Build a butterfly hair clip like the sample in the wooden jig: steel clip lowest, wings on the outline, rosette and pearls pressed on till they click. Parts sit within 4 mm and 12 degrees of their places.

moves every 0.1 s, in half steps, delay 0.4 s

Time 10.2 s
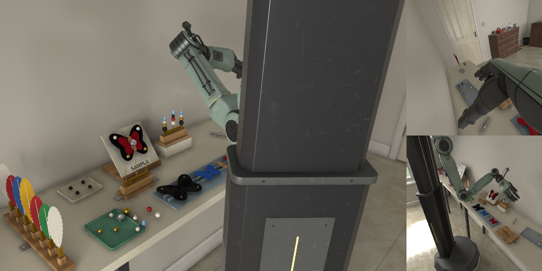C526 R518597588499563578600495505115t519487648i527625649m505626650r484626645e533602474

hold
B500500501
B500500504
B499500509
B498500515
B498500519
B498500523
B497500527
R498500501 B497500531
B497500535
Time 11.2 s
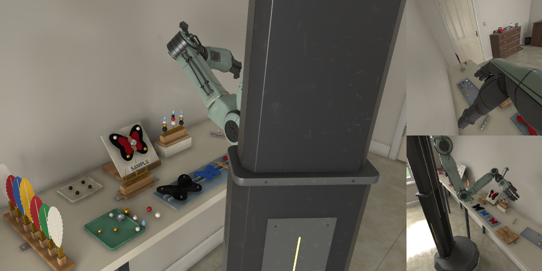C526 R516598588497563578600495507115t519487648i527625649m505626650r484626645e532602474

R499500498 B496500539
B495500543
B495500546
B495500549
B495500552
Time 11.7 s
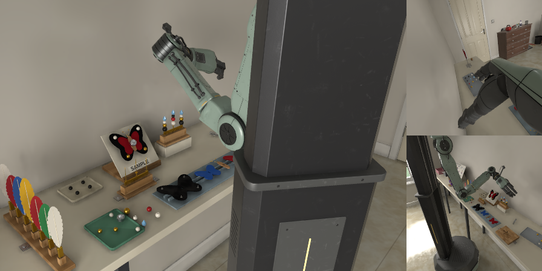C526 R500597582490563577598495517115t519487648i527625649m505626650r484626645e527602471

B495500556
R499500498 B494500559
B494500561
B494500563
B493500565
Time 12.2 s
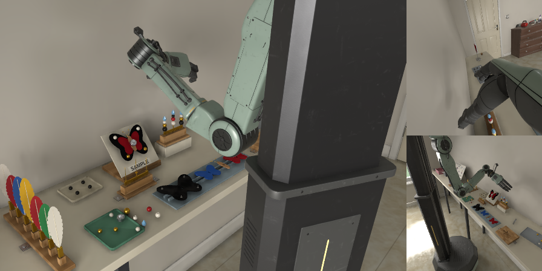C526 R473598568475563574593495536115t519487648i527625649m505626650r484626645e522602464

B493500566
B493500568
B493499570
B493499571
B493499570
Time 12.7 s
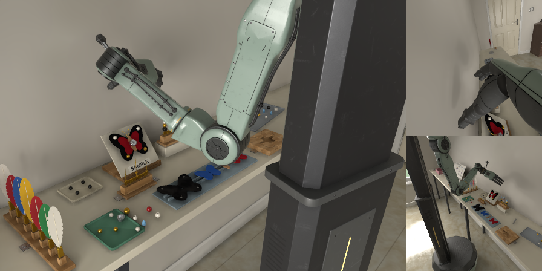C526 R444598543458563566582495557115t519487648i527625649m505626650r484626645e516602454

B493499570
B493499570
B493499570
B492499569
B493500568
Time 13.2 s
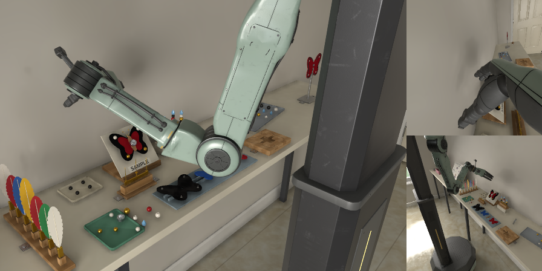C526 R420598508442563552564495576115t519487648i527625649m505626650r484626645e513602442

R500498500 B493500567
B493500566
B493500565
B494500562
B494500560
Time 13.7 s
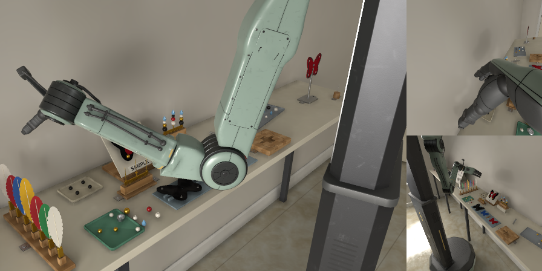C526 R406598469431563535542495591115t519487648i527625649m505626650r484626645e514602429

B495500557
B495500554
B495500551
B495500548
R501500502 B495500545
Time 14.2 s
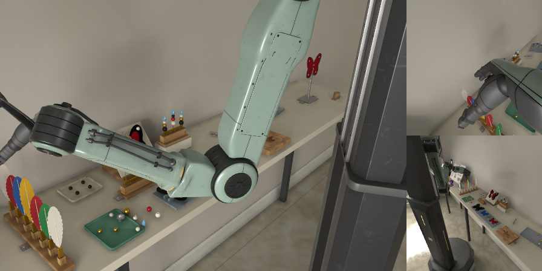C526 R403597430424563517518495598115t519487648i527625649m505626650r484626645e517602417

B496500541
B496500537
B496500533
B497500529
B498500525
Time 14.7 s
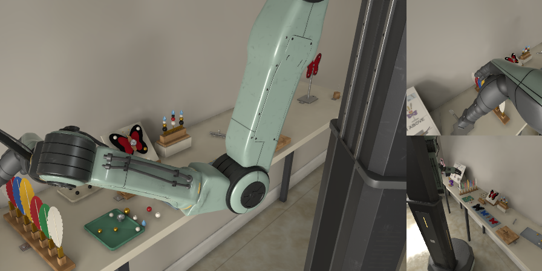C526 R406597402422563504501495600115t519487648i527625649m505626650r484626645e521602409

B498500521
R498500501 B498500516
R500500503 B499500511
B499500507
hold
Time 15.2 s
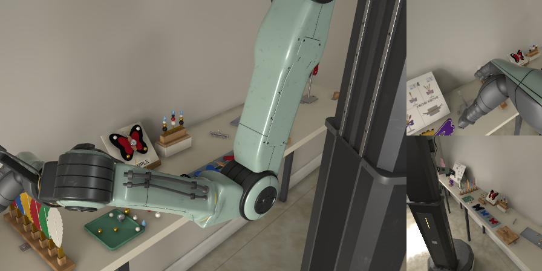C526 R412597383422563494488495599115t519487648i527625649m505626650r484626645e525602405

B494500502
B483500505
B471500509
B461499512
B453499514
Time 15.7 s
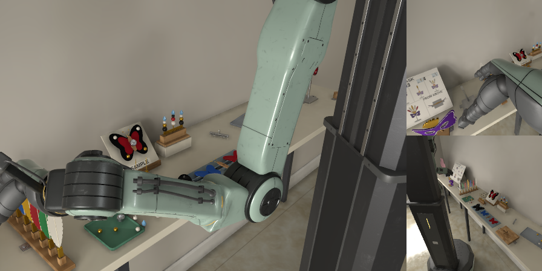C526 R415597376423563490483495598115t519487648i527625649m505626650r484626645e526602404

B448499514
B445499515
B445499516
B448499514
B453499512
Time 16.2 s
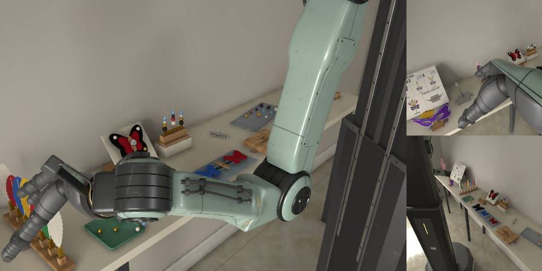C526 R433597374423563487480495598115t519487648i527625649m505626650r484626645e543602405

B460499510
B471499508
B482500504
hold
B500500496
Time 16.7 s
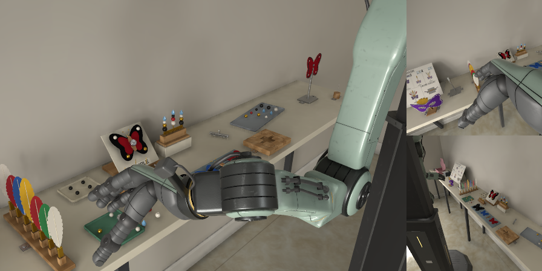C526 R465597372424563483474495596115t519487648i527625649m505626650r484626645e573602410

B501500490
B500500483
B500500477
R502498503 B500500471
B500500464
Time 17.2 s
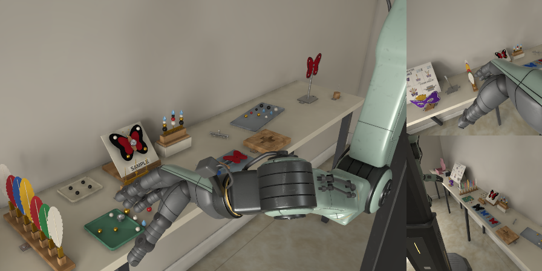C526 R474597373424563482473495596115t519487648i527625649m505626650r484626645e581602412

B500500458
R498500501 B500500453
B500500449
B500500445
B500500441
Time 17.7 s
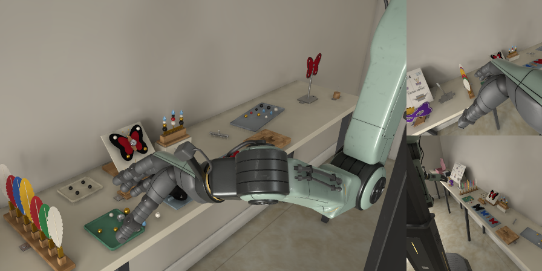C526 R469597385423563488481495598115t519487648i527625649m505626650r484626645e579602415

R498500501 B500500438
B500500436
B500500434
B500500432
R501500502 B500500432
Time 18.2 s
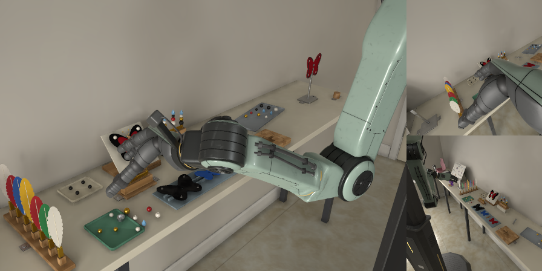C526 R462597418422563505503495600115t519487648i527625649m505626650r484626645e576602423

B500500432
B500500434
B500500435
B500500437
B500500439
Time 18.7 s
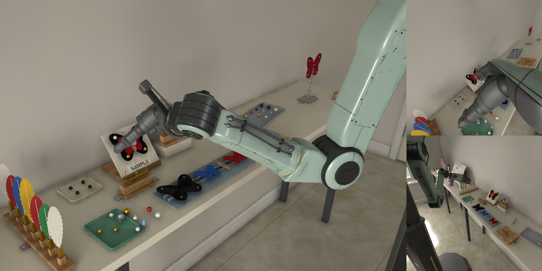C526 R463597458426563524528495596115t519487648i527625649m505626650r484626645e575602433

B500500443
B500500448
R500500497 B500500452
B500500457
B500500463
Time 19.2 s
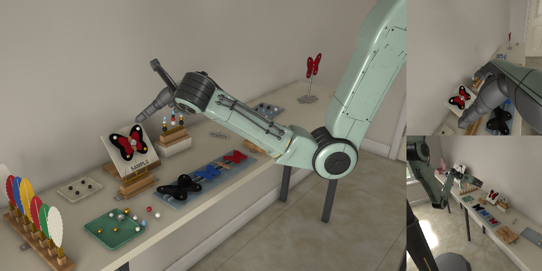C526 R473598495434563542550495586115t519487648i527625649m505626650r484626645e576602444

B500500468
B500500474
R499500498 B500500481
B500500487
hold
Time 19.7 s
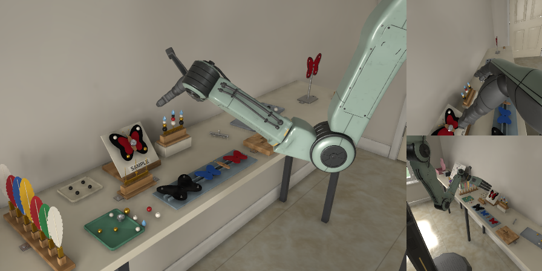C526 R485598517442563552564495577115t519487648i527625649m505626650r484626645e579602450

R499500498
hold
hold
hold
hold
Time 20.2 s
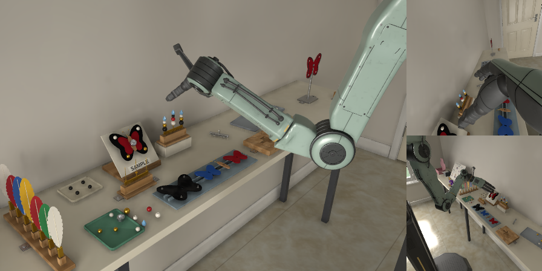C526 R492598527446563556570495571115t519487648i527625649m505626650r484626645e580602453

hold
Ri498500500m500489500r500496501
Ri496500500m500459491r500473498
Ri494500499m501436465r501433476
Ri494500499m503445447r502432446
Ri497501500m501473458r503459441
Ri498501500m501493477r502490462
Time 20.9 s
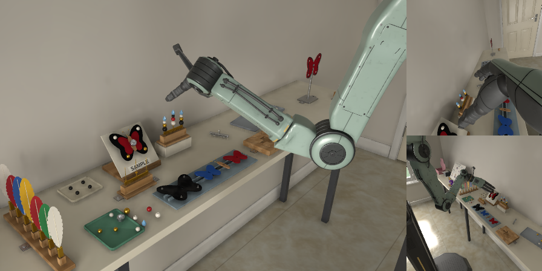C526 R492598527446563556570495572115t519487648i527625649m505623650r484625646e580602453

Rm501499490r501501487
Rm500499495r500500496
R502500506500496500500t500502501i500498501
R509500520500488497500t500506501i500495501
R517500535499480496500t500509501i500491501r500500499
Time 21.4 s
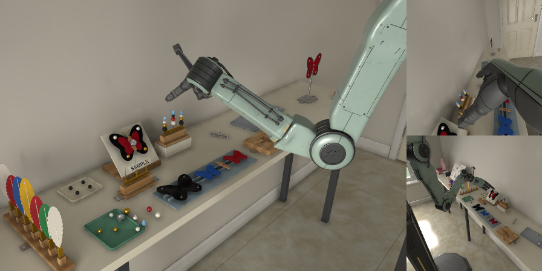C526 R492598527446563556570495572083t520487647i520626648m508553595r486548584e580602453

R521500544498472494500t500511501i500491501
R522500548500468493500t500509500i500491499
R523500550501468494500t500506500i500491499
R522500548501468494500t500503498i500491499
R520498549501468494500t499503498i499491500
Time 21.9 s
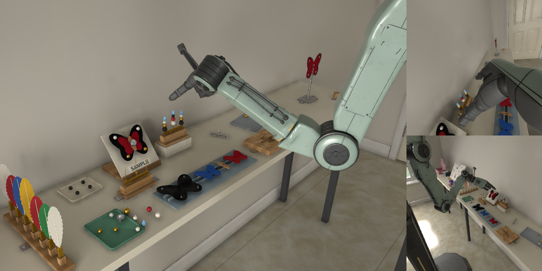C526 R493598530443564551563494577074t520492648i520618651m508552590r486548580e584603453

R521498551500470493500t500506499i500490500
R521498551500470493500t500509500i500489500
R521498551501468494500t500510500i500489500
R521500551501468494500t500511500i500489500
R521500551501470494500t500511500i500489500
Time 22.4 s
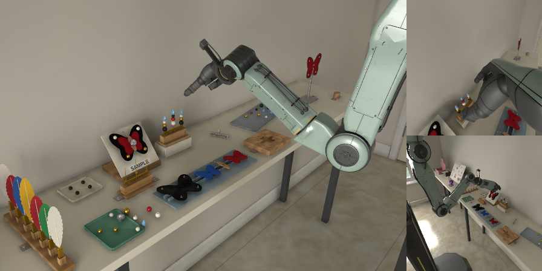C526 R498598542435568534539492592056t520503649i520604650m508552590r486548580e593604454

R520500552501470494500t500511500i501489500
R518500551500470493500t500510500i501489500
R518500551500470493500t500510500i500496500
R518500551500468493500t500510500i500496500
R518498551500468493500t500510500
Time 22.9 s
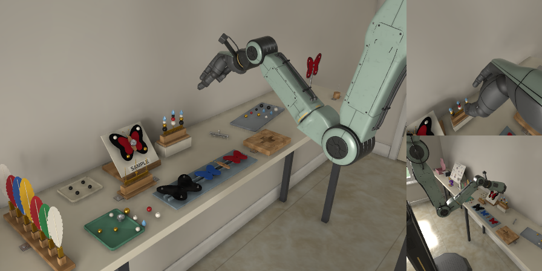C526 R505598556432573511506490599031t519519648i520585650m508552590r486548580e592603460

R518498551500470493500t500505499i501492498m500500499r500500499
R518500551500470493500t500499500i500501500m500501500r501500500
R517500549500468493500t500500501i500501501r500500501
R517500549501468494500t500505499i500498499r500500501
R518500551501470494500t502522493i503479492m500500497r500500497
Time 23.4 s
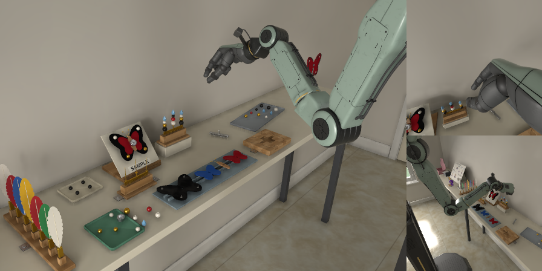C526 R510598569437577491476491597010t519534649i521575650m508552590r486548580e589599477

R517500549500470493500t500502500i500501500m500499500r500500499
R517498549501470492500t500505499i500498500m500499499r500500499
R516500550501470492500t500504499i500499500m500500496r500500496
R516500550500470493500t500494502i499506502m500500499r500500499
R515498546500472493500m500500503r500500503
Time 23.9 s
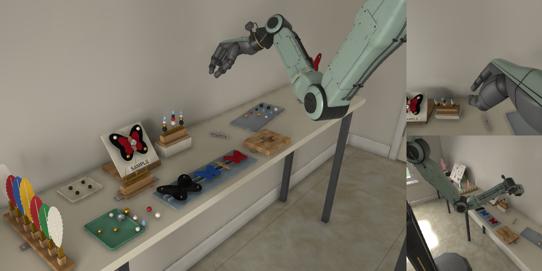C526 R515599581446580475450493586004t520539648i522571649m508553589r487548580e587590498

R515498543500474493500m500500503r500500504
R514500537501476494500m500500502
R510500532501480494500
R510500528501482494500
R505500518500488497500
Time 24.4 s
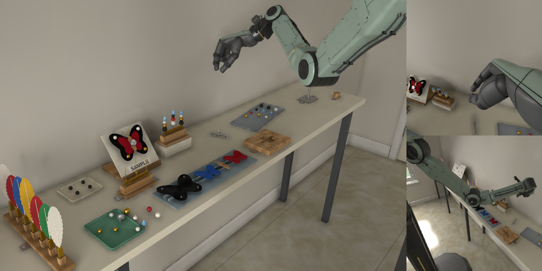C526 R521599595462583460425498566002t520541648i521571650m508552588r487548578e586573519

hold
R500500500
hold
hold
R500506500
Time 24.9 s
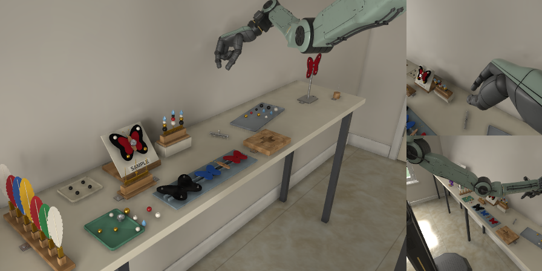C526 R524599603474584453414502551005t520538649i521573650m508552590r487548580e584555534

R500514500e500514500
R500524500e500528500
R500534500e500538500
R500542500e500540500
R500550500e500540500
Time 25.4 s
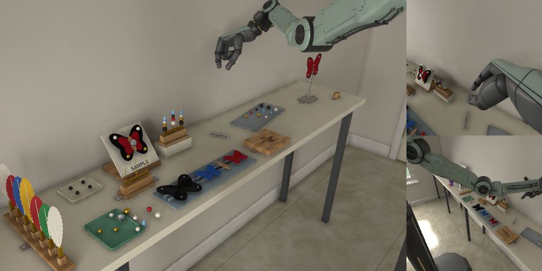C526 R524599603474585453414502551005t520538649i521573650m508552590r487548580e584555534

R500548500e500540500
R500542500e500540500
R500540500e500540500
R500540500e500540500
R500538500e500540500
